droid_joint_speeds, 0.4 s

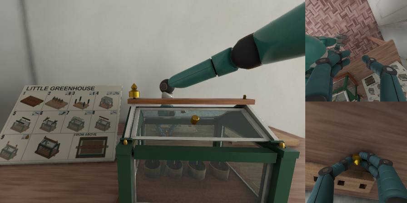R joints 82 69 -89 71 101 -70 -48, 528 -416 16, 0 0 -100, 42 91 0, 13, tips 0 -15 145, 12 15 146, -12 15 146. L joints 120 90 -78 123 -56 98 76, 314 256 313, -1 0 -100, 97 25 -1, 28, tips 0 23 146, 12 -22 146, -12 -22 147. Torso joints 482. Base. Head -38 8. Camera 181 -57 248, 78 -61 -14, -61 -79 0

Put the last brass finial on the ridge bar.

[0.03, 0.03, 0.02, 0.04, 0.00, -0.04, -0.02, 1.00, 0.000, -0.003, 0.002, 0.000, 0.000, 0.000, 0.000, 0.003, 0.002, 0.00, 0.00, 0.00, 0.00, 0.00, 0.00, 0.00, 0.78, 0.000, 0.000, 0.000, 0.000, 0.000, 0.000, 0.000, 0.000, 0.000, 0.000, 0.000, 0.000, 0.000, 0.00, 0.00]
